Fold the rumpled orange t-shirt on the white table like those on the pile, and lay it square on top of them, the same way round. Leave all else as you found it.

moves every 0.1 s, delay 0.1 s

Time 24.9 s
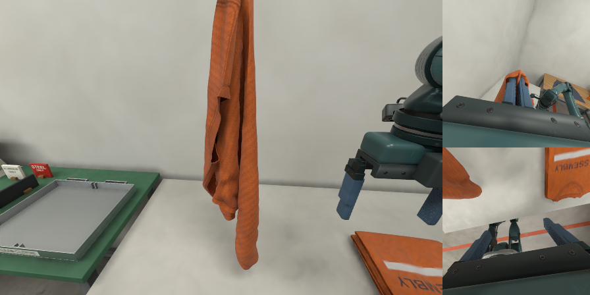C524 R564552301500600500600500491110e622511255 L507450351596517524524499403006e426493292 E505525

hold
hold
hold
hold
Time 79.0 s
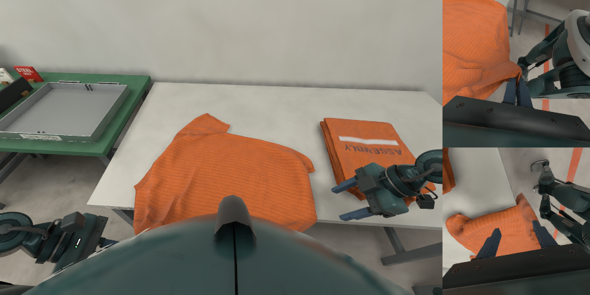C549 R582618303460592505487499401066e636538239 L452617271574567498497500400006e367535233 E503550

R509501540499502483500
R507503540499501487500
R505505540499501491500
R502511539
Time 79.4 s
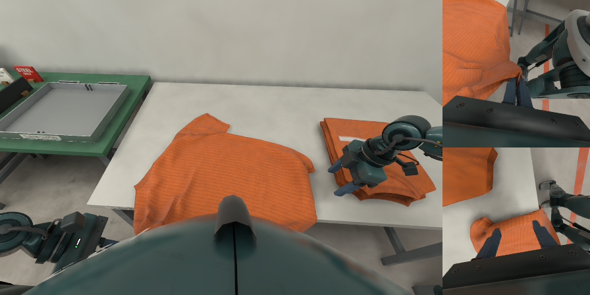C549 R586618320482598503485500401066e632537258 L452617271574567498497500400006e367535233 E503550

R501517539500500498500
R500522537
R500523534
R500519527
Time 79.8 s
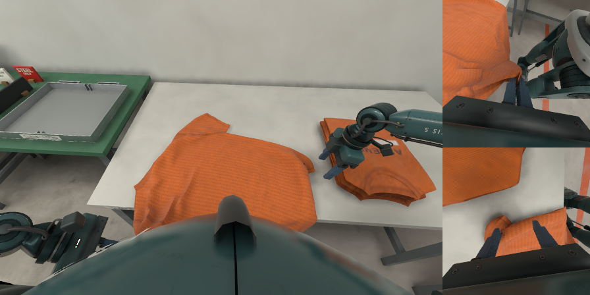C549 R587625336486599502485499401066e624540273 L452617271574567498497500400006e367535233 E503550

R499514519
R499507509
R500502503
hold
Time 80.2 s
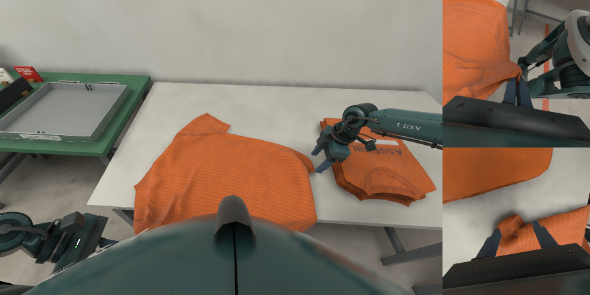C549 R586631345486599502485500401066e619544281 L452617271574567498497500400006e367535233 E503550

hold
R500506500500500500497
R499513501500500500493
R498520501
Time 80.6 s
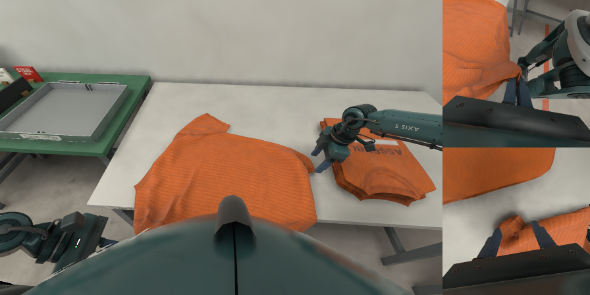C549 R587632345486599502485500401060e619544281 L452617271574567498497500400006e367535233 E503550

R498522501
R499520500
R499514501
R500509500
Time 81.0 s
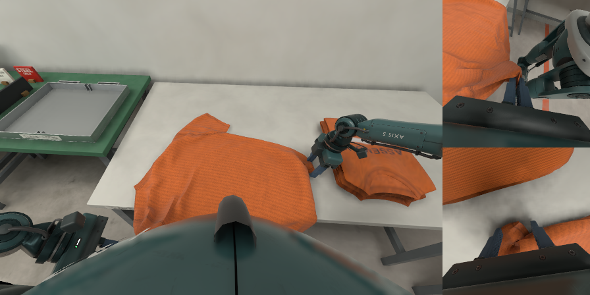C549 R586641345486599502485500401059e616549283 L452617271574567498497500400006e367535233 E503550

R500507500500500500497
R500506500
R500507499
R500509498
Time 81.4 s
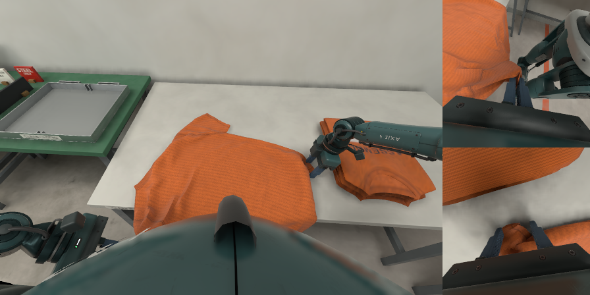C549 R586642346486599503485501401056e615550284 L452618271575567498497500400006e367535233 E503550

R500511498
hold
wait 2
R500507497
R501504498498500500493
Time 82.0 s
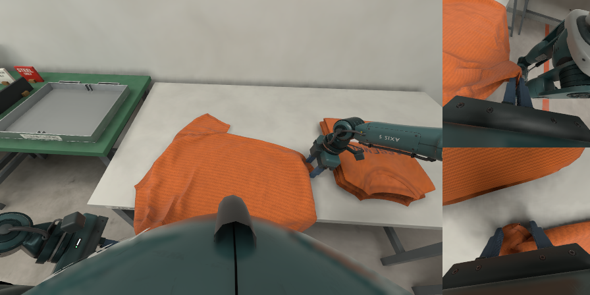C549 R586643347487599504485502401056e616550284 L452618271575567498497500400006e367535233 E503550

R501503498
hold
hold
hold
R500503497499500500490
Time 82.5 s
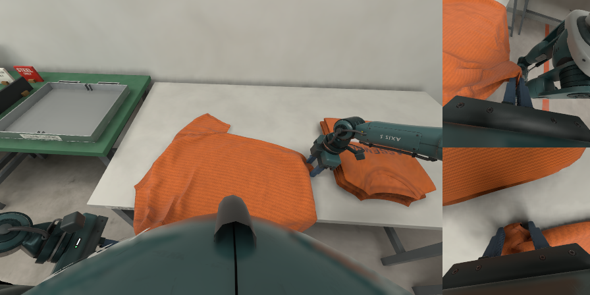C549 R586642346487599504484501401049e616550283 L452617271575567498497500400006e367535233 E503550

R500503497499500500490
hold
hold
R500503498498500500492
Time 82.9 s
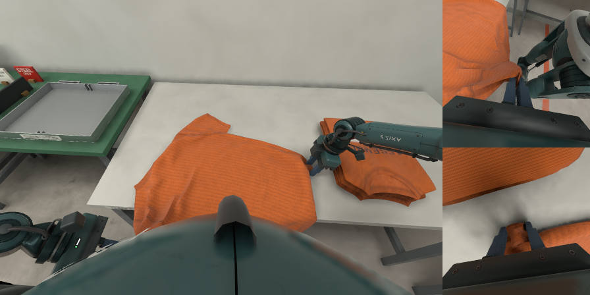C549 R586642346486599504484502401040e616550283 L452617271575567498497500400006e367535233 E503550

hold
hold
hold
R500504498499500500490
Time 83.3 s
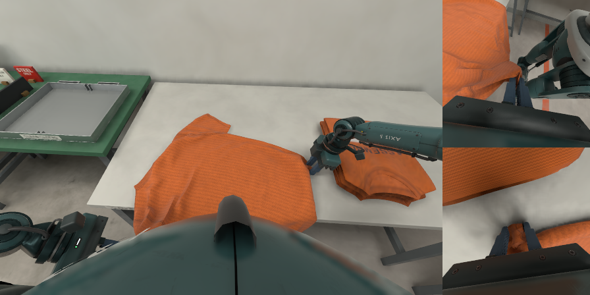C549 R586642346486599503484501401032e616550283 L452617271575567498497500400006e367535233 E503550

R500504498499500500490
hold
hold
R501503497499500500493
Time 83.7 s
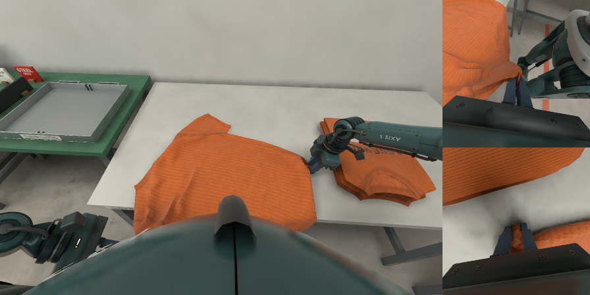C549 R586642346486599503484501401022e616550283 L452617271575567498497500400006e367535233 E503550

hold
hold
hold
R500504498499500500492
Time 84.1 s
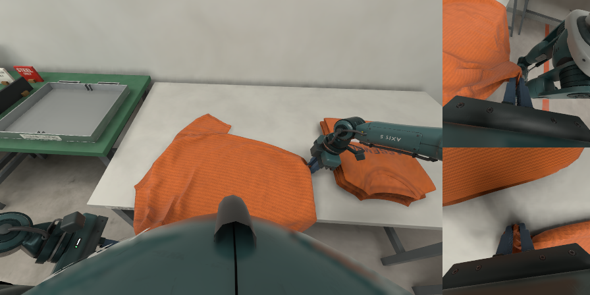C549 R586642346486599503484501401016e616550283 L452617271575567498497500400006e367535233 E503550

R500504498499500500492
hold
hold
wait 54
L500505500500500500517
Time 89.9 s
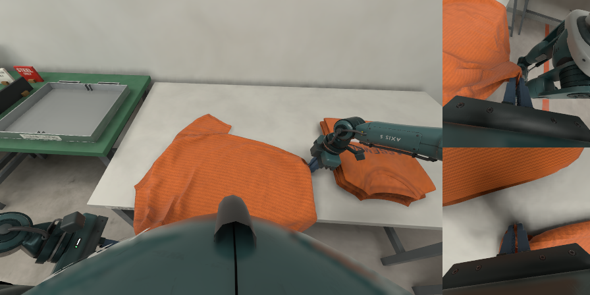C549 R586642346486599503484501401007e616550283 L452617271575567498497500400006e367535233 E503550

L500510500500500500539
L500512501
L501511500500500500540
L500507500500500500534
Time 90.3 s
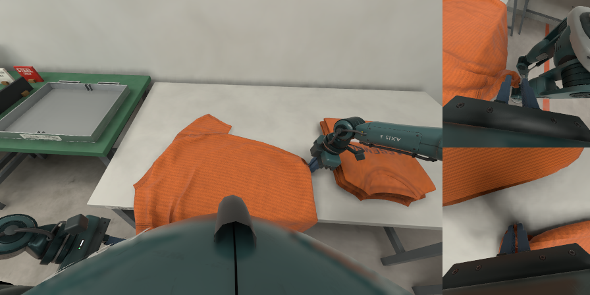C549 R586642346486599503484501401007e616550283 L452620271575567498497500400022e367536236 E503550

hold
hold
hold
hold
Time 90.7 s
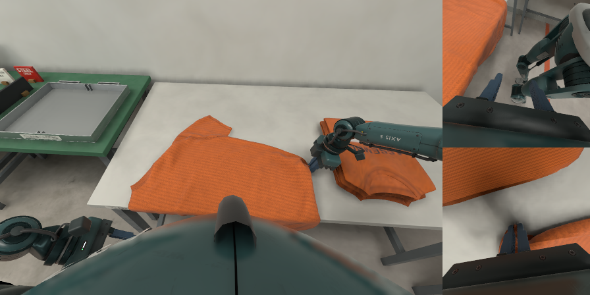C549 R586642346486599503484501401007e616550283 L452623271575567498497500400058e367537237 E503550

hold
hold
hold
L501500501
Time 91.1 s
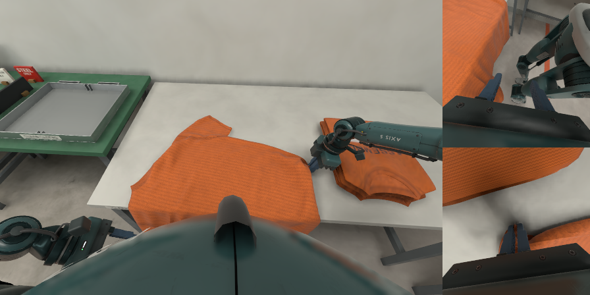C549 R586642346486599503484501401007e616550283 L452623271575567498497500400060e367537237 E503550

L502500502
hold
hold
hold
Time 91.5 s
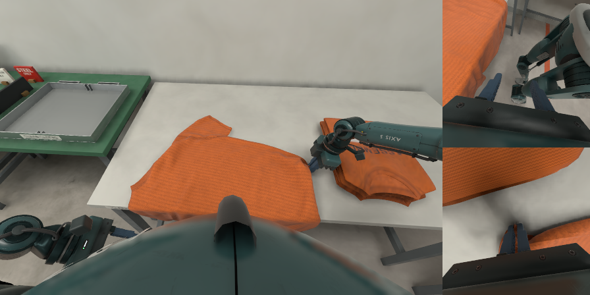C549 R586642346486599503484501401007e616550283 L453623271575567498497500400060e367537238 E503550

R502499499 L491495501500500500503
R503494499 L481488502500500500506
R504488501499500500495 L472481504
R505483501500499500500 L469477507500499500500
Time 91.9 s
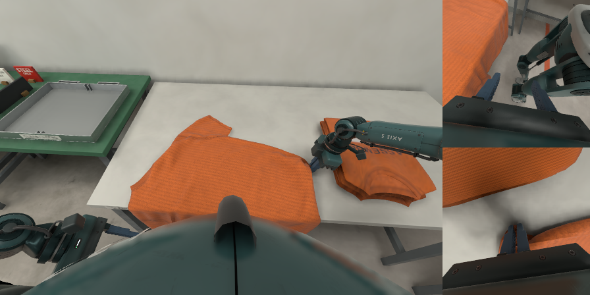C549 R586642346486599503484500401006e616550283 L450621272575567498497500400066e367535232 E503550

R505482502 L479478512499493502500
R505485502500498500500 L494483517498487503504
R504489502500495500500 L502487526498484503500
R503492501501493500500 L503488534499484504500
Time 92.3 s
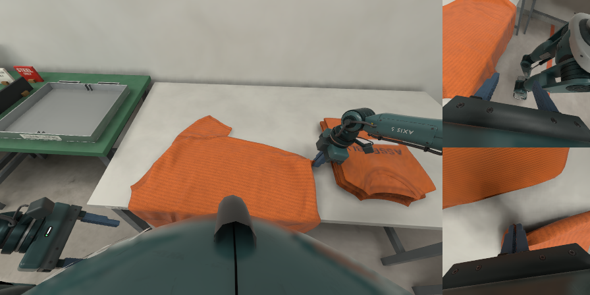C549 R588635346486599503486501401004e618547281 L440612276573568503504500400070e369531221 E503550

R501493501501493500500 L504488541499483504500
R502493501501493500500 L504489545499483504503
R502494502501493500500 L504491547499484503500
R502494502500493500500 L504493547499484503500
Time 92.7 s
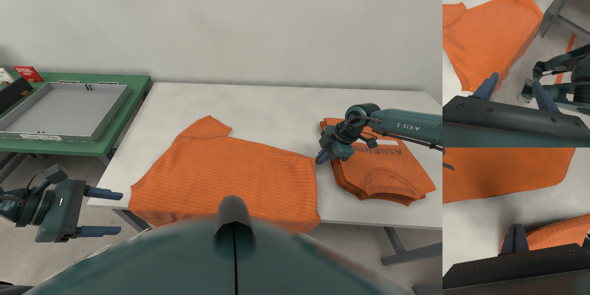C549 R589632347486599502495502400004e619545281 L441607291567572518528498404073e368531228 E503550

R502495501500492500500 L505494547498484503500
R502495501501492500500 L505494548498484503503
R502495501501493500500 L505496548499484503500
R501495501501493500500 L505497547499483504500
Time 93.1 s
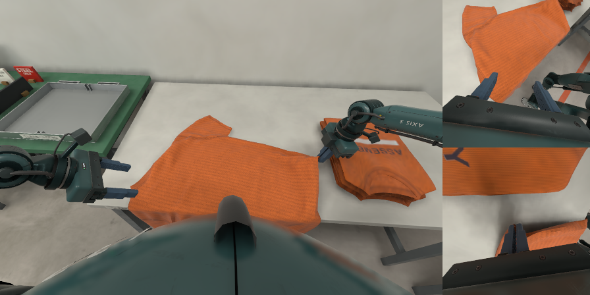C549 R590629347486599502507503400004e619545280 L444604314556576532551498414076e367536243 E503550

R501495501501493500500 L506499545498483503500
R502496501501492499500 L508501545497482502500
R502496501501492499500 L510504545497482502500
R501497501501493500500 L513505544497483502503
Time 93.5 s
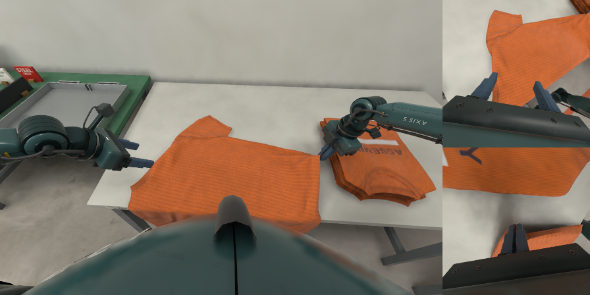C549 R591627348486599502518504402004e619544280 L447603333544580542570499429076e370541261 E503550

R501497501501493500500 L517507542497483502500e522510548
R501497501501493500500e500496501 L519509540497484502500
R501497501501493500500 L520511539497484501500
R501497501501492500500 L522513538497484501500
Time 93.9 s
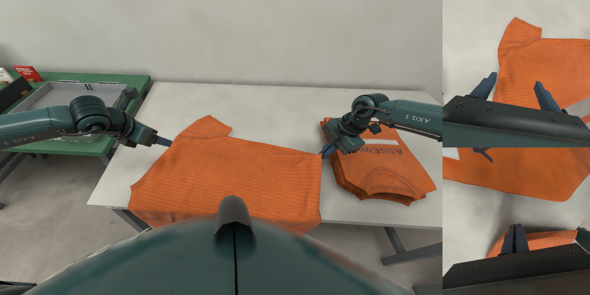C549 R591625348486599502528506404004e619543280 L454606351530583547585499448079e379546281 E503550

R501498501500492500500 L524515536497485501500
R501499501500493500500 L524516534497486501503
R500499501501493500500 L525517533496486501500
R500499500501492500500 L525518533497486502500
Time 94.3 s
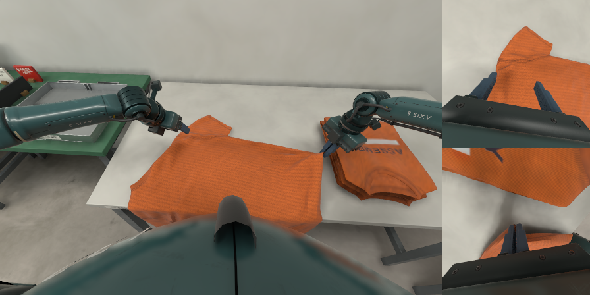C549 R592624348486599501538506408004e619542281 L464611367518585549595498468080e394551297 E503550

R501499500501492500500 L526519532497487502500
R501500500501493500500 L525519529497488501500
R500500500501495500500 L520516523498490501500
R500500500500496500500 L514512515499493501500
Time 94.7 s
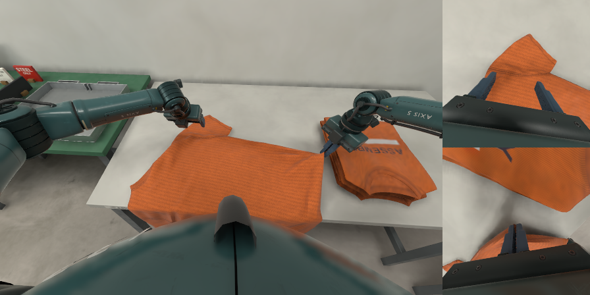C549 R592623349486599501548508413004e619542280 L475619381507588547599499487082e414556308 E503550

L507507507
L502503502500499500500
hold
hold
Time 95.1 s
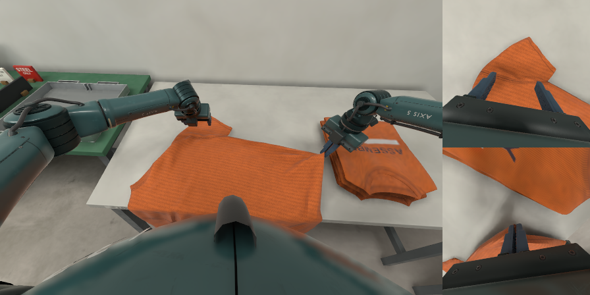C549 R592623349486599501551508415004e619542281 L479622385503588547600500493082e422558311 E503550

L500500500
B506500500
B519500500
B535500500
B548500500
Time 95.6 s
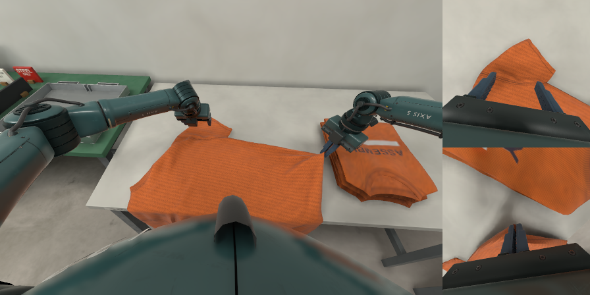C549 R592623349486599501551508415004e619542283 L479621385503588547600500493082e422558313 E503550

B554500500
B556500500
B550500500
B539500500
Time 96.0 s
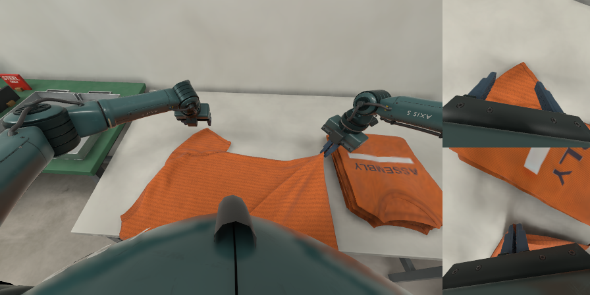C549 R592623348486599501551508414004e619542280 L479622385503588547600500493082e422558311 E503550

B523500500
R500498498501500500500
hold
hold
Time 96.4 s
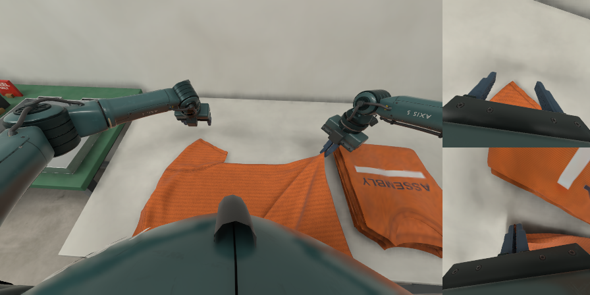C549 R592624348486599501551508414004e619542280 L479622385503588547600500493082e422558310 E503550

hold
hold
hold
hold
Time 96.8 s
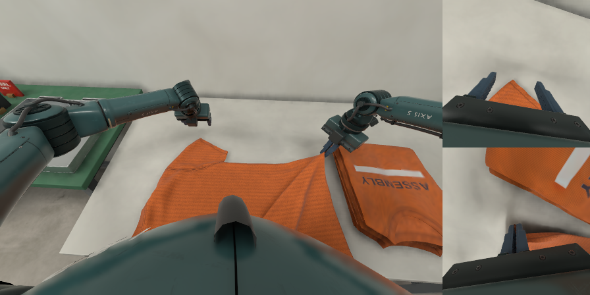C549 R592623349486599501551508414004e619542280 L479622385503588547600500493082e422558311 E503550

hold
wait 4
L501506498499500500495
L501513496498500500486
L501521494498500500500
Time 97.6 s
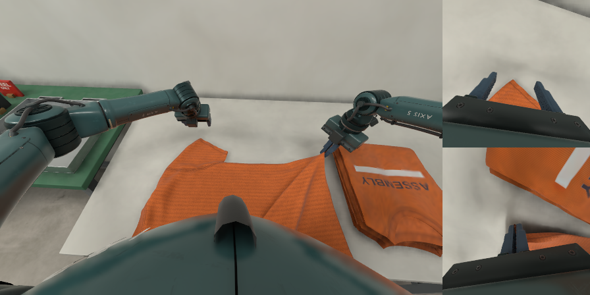C549 R592623349486599501551508414004e619542280 L479623385503588547600500493080e422558311 E503550

L501526493498500500488
L502529492497500500500
L502526493497500500496
L501521494497500500500
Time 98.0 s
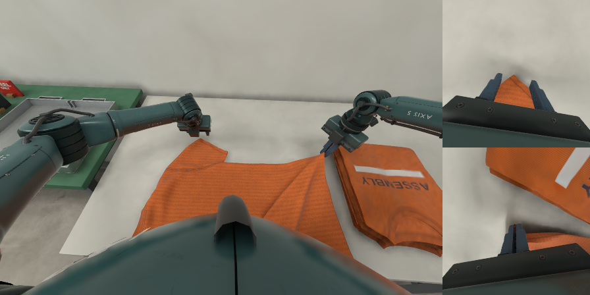C549 R592623349486599501551508414004e619542280 L479634382503590543600500493056e424563310 E503550

L501515496498500500500
L501510497
L500507499
L500506500
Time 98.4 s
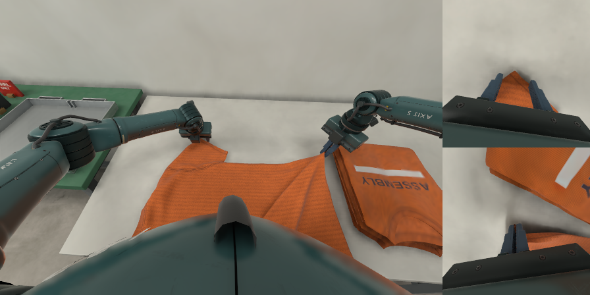C549 R592623349486599501551508414004e619542280 L480640380503591541600500493056e426566309 E503550

L500506500
L500505500
L500505500
hold
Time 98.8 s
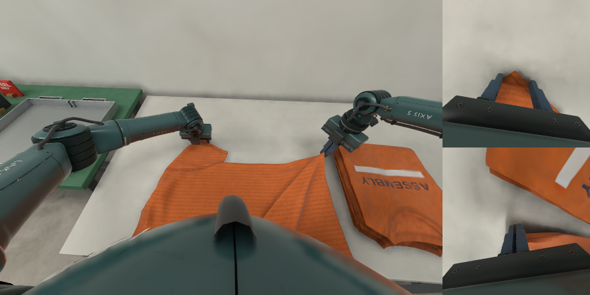C549 R592623349486599501551508414004e619542280 L480643380503591541600500493056e427567309 E503550

hold
hold
L500501500500500500490
L500501500500500500490
L500502500500500500490
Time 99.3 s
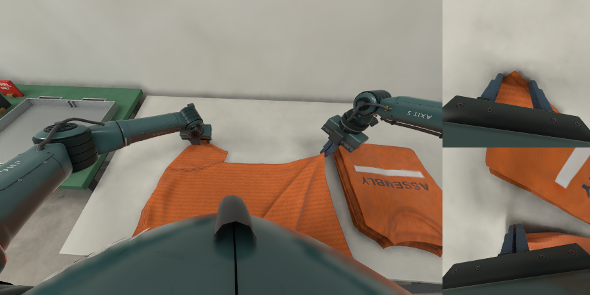C549 R592623349486599501551508414004e619542280 L480643380503591541600500493053e427568309 E503550

L500502500500500500495
hold
hold
L500502500499500500490
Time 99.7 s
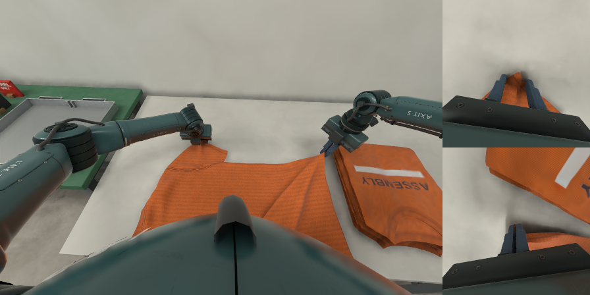C549 R592623349486599501551508414004e619542281 L480643380503591541600500493041e427568309 E503550

L500502500499500500490
L500502500500500500495
hold
hold
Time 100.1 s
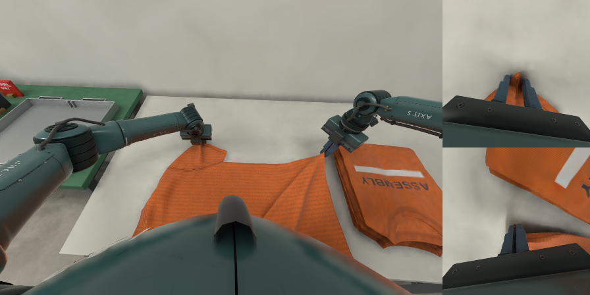C549 R592623349486599501551508414004e619542281 L480643380503591541600500493027e427568309 E503550

hold
L499502500500500501490
L499502500500500501490
L500502500499500500494
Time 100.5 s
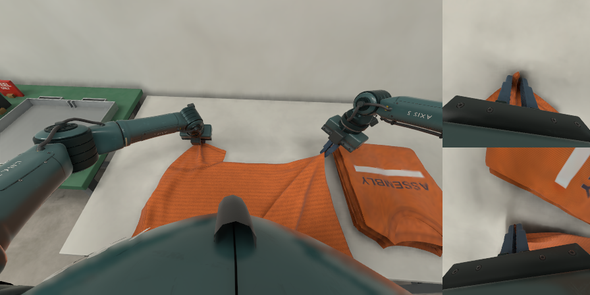C549 R592623349486599501551508414004e619542281 L480643380503591541600500493019e427568309 E503550

hold
hold
hold
L499502500500500500494
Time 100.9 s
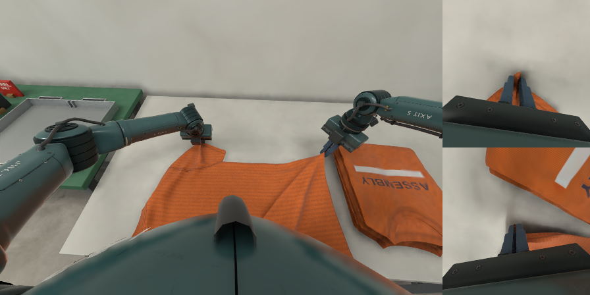C549 R592623349486599501551508414004e619542281 L480643380503591540600500493013e427568309 E503550

L499502500500500500494
hold
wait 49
R500500500 L498494499501499501500
R499500499501500500500 L498486498502499501500
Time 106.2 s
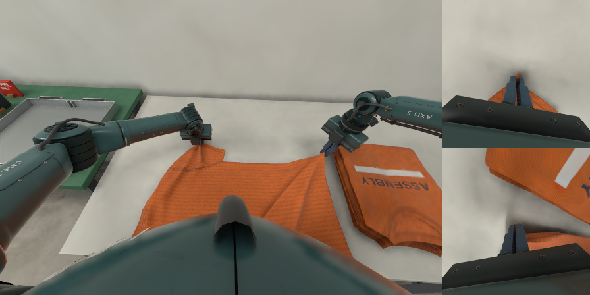C549 R592623349486599501551508414004e619542281 L480643380503591541600499493006e427568309 E503550

R498499497502500501500 L497475497504500500500
R498499497502500501500 L495469496504500500500
R497499498502500501500 L495466497504500500500
R495499498502500501500 L495467497504500500500
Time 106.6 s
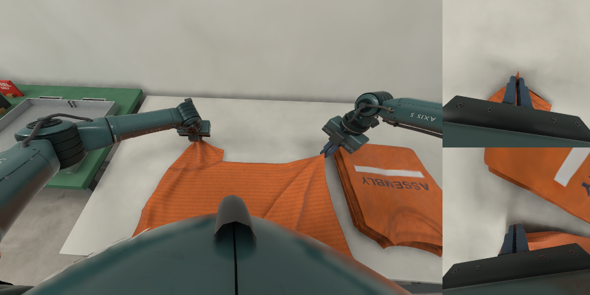C549 R591623348486599503551510415004e620542279 L478634379503589545600500493005e421564309 E503550

R495499498 L494467497505500500500
R495499499502500501500 L493467497505500500500e484484499
R494498500502500501500 L492467498504500500500
R494497501503500501500 L492467499504500500500
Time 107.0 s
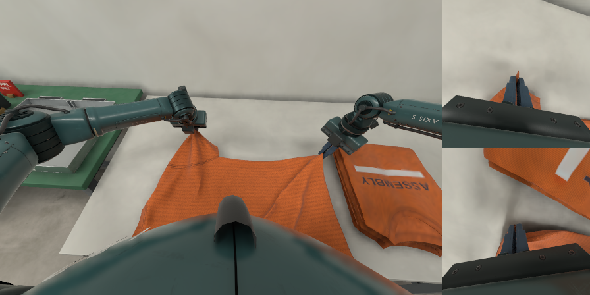C549 R589623347484599506551513415004e621542278 L476620377503586551600500493005e414558308 E503550

R493493501503500501500 L492467499504500500500
R491490501504500500500 L490468499504500500500
R489485502504500500500 L489468499504500500500
R488482503504500501500 L488468499504500500500
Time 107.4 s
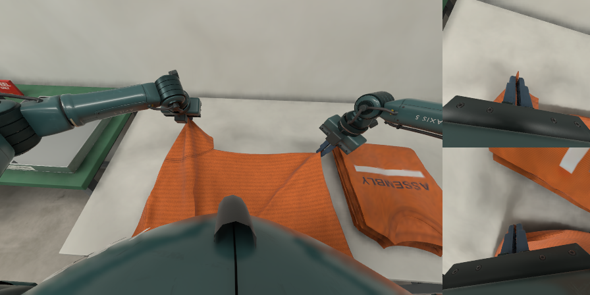C549 R586620347484598510550517415004e622541276 L473606377503583556600501493005e407552307 E503550

R488479503504500501500 L488469499504500500500
R488477503504500501500 L487468500504500500500
R487476503504501500500 L486468501505500500500e488485494
R487477504504501500500 L487469502505500500500e487484493
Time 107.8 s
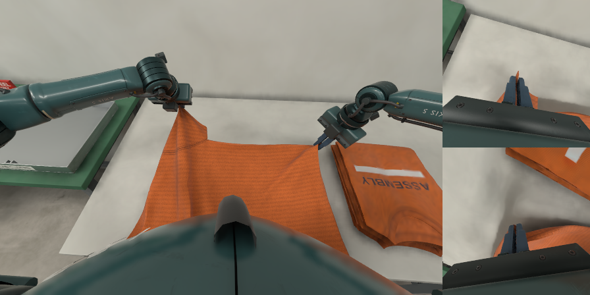C549 R581611348483597516550522416004e623538275 L467592376503579561600501493005e401547304 E503550

R488477505504500501500 L488469503505500500500
R489477508505500501500 L487469506505500500500
R489477512506500500500 L488470510505500500500
R488476516506500500500e494489508 L488471514506500499500
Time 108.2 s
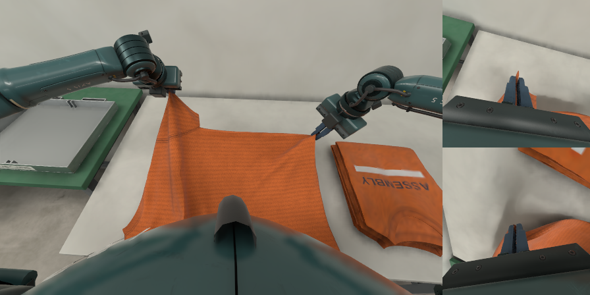C549 R576602351483596522549528417004e624535275 L462579378504575566600501493005e397541301 E503550

R489475519506501500500 L489472517506500499500
R490475521506501500500 L489474518505499500500
R492480517505500500500 L492479515504500500500
R495486513504500500500 L495486511503500500500
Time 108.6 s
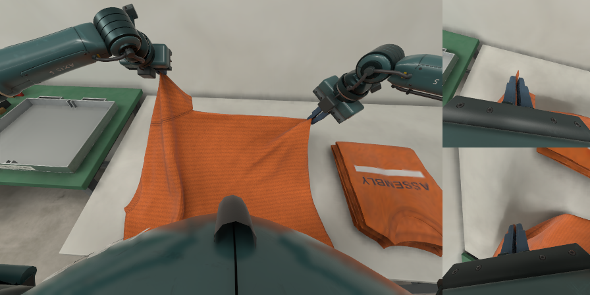C549 R572591358483594531549535420004e621530278 L457567385504569572600501494005e395538300 E503550

R498492507 L497492506
R499497502
L500500500501500500500
hold
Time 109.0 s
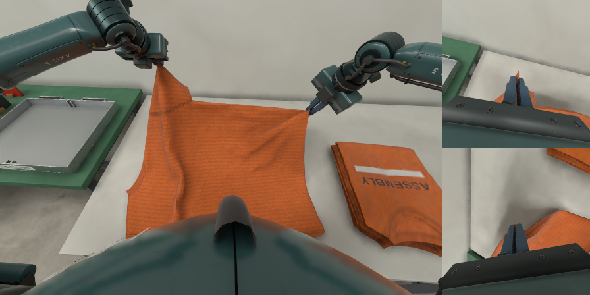C549 R570587361484593534549537421004e620529280 L456563388504567574600501494005e396537301 E503550

hold
hold
hold
L500500499
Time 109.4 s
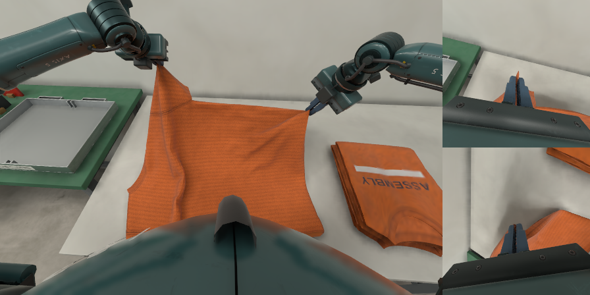C549 R570587361484593534549537421004e620529280 L456563388504567574600501494005e395537300 E503550

L499500498
hold
hold
hold
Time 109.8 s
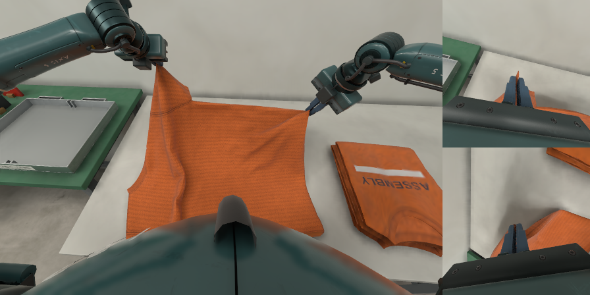C549 R570587361484593534549537421004e620529280 L456563387504567574600501494005e395537300 E503550

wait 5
R499495498 L500494496
R499491495 L498488492501500500500
R498485493 L496480488502500500500
R498482491 L496477485502500500500
R498481490 L496474484502500500500
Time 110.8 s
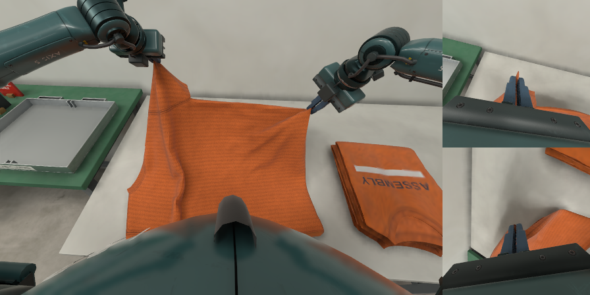C549 R570584360484593534549537421004e621528279 L455558384504566575600501494005e393536299 E503550

R498481490 L496474483502501500500
R497480490 L495474483502501500500e492488491
R497481491 L496476484502500499500e492488491
R498486492 L497481488
